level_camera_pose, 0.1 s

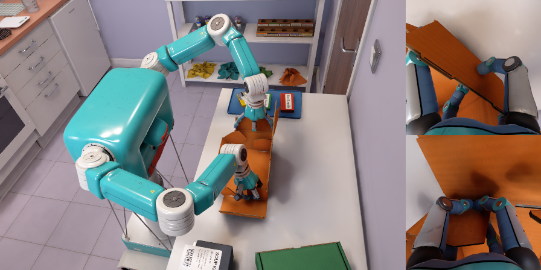R 78 963 634, 29 95 -11, -41 23 88, 2, tips 0 -9 120, 7 0 118, 0 6 118, -7 0 119. L 111 873 888, 0 100 5, 22 -5 97, 6, tips 0 16 114, 75 0 122, 0 -3 109, -71 0 124. Base. Camera 973, -8 71 70, 99 11 0
R520741408529595489459523588002t500500500i500500500m500500500r500500500 L528718472500600505522495597006t500500500i500500500m500500500r500500500 B500500500

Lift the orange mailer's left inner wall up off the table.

R519744408527596489458522588000t500516489i480500486m500479485r520500486 L528719471500600504522496597110t500552511i498500501m500433515r498500500
